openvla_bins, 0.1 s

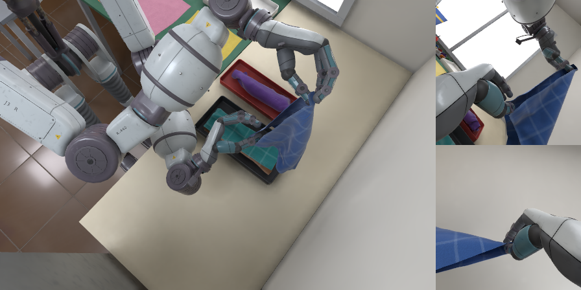R 195 -102 623, 24 97 5, 94 -22 -24, 0, tips 20 53 151, 29 67 154, 6 67 153. L 105 -40 853, 99 -12 -4, 12 99 -1, 14, tips 21 -41 153, 30 -75 155, 6 -75 154. Base. Camera 1047, 0 -34 -94

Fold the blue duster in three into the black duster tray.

128 128 128 128 128 128 0 128 128 128 128 128 128 128 128 128 127 127 127 128 128 128 31 128 128 128 128 128 128 128 128 128 128 128 128
